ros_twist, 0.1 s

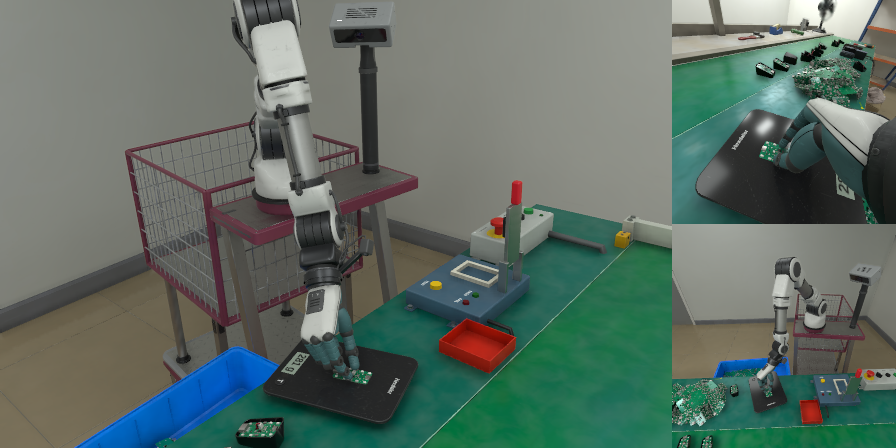R 812 -364 33, 36 19 -91, 45 -89 0, 5, tips 15 32 125, 16 60 126, 6 44 68, -10 40 60. Camera 1459 -877 646, -73 56 -40, 63 78 -5

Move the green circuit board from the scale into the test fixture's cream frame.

twist: {linear: {x: 0.004, y: 0.003, z: 0.019}, angular: {x: 0.00, y: 0.00, z: 0.00}}
gripper: {position: 0.000}
thumb: {thumb_x: 0.001, thumb_y: 0.011, thumb_z: 0.001}
index: {index_x: 0.000, index_y: 0.000, index_z: 0.000}
middle: {middle_x: 0.001, middle_y: 0.001, middle_z: -0.018}
ring: {ring_x: 0.000, ring_y: 0.010, ring_z: -0.016}
